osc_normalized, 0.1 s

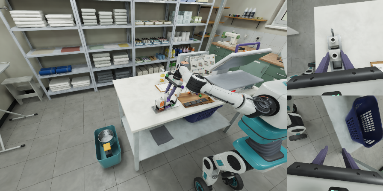R 258 -360 728, 36 7 -93, 86 -41 30, 60. L 495 496 984, -7 33 -94, 98 20 0, 44. Base. Camera -244 915 1610, 76 -21 -61, -25 -97 3

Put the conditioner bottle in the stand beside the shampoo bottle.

[0.000, 0.000, 0.000, 0.000, 0.000, 0.000, 0.07, 0.000, 0.000, -0.017, 0.000, 0.000, 0.000, 0.43, 0.000, 0.000, 0.000]
